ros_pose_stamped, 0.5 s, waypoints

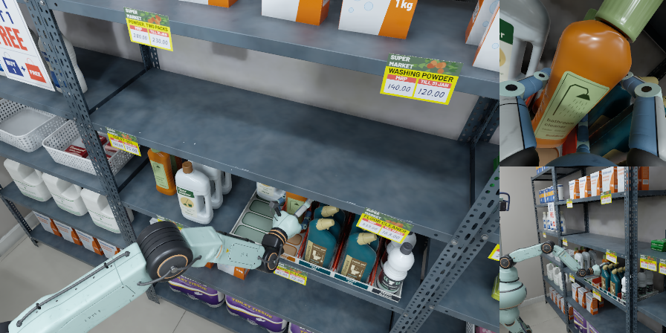R 752 -386 159, 99 -14 2, -14 -99 0, 88, tips 0 -55 146, 40 28 146, -44 27 147. Base. Camera -35 -557 1071, 66 30 -69, 42 -91 0
pose: {position: {x: 0.7515, y: -0.3856, z: 0.1589}, orientation: {x: 0.699, y: -0.049, z: 0.711, w: 0.052}}
gripper: {position: 0.0883}
thumb: {thumb_x: 0.0000, thumb_y: -0.0555, thumb_z: 0.1460}
index: {index_x: 0.0404, index_y: 0.0282, index_z: 0.1463}
middle: {middle_x: -0.0445, middle_y: 0.0266, middle_z: 0.1467}
base: {forward: 0.0000, left: 0.0000, turn_left: 0.000}

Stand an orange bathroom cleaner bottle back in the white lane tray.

pose: {position: {x: 0.7578, y: -0.3830, z: 0.1570}, orientation: {x: 0.699, y: -0.051, z: 0.712, w: 0.051}}
gripper: {position: 0.0739}
thumb: {thumb_x: 0.0000, thumb_y: -0.0226, thumb_z: 0.1402}
index: {index_x: 0.0334, index_y: 0.0059, index_z: 0.1434}
middle: {middle_x: -0.0336, middle_y: 0.0053, middle_z: 0.1435}
base: {forward: -0.0001, left: -0.0001, turn_left: 0.000}
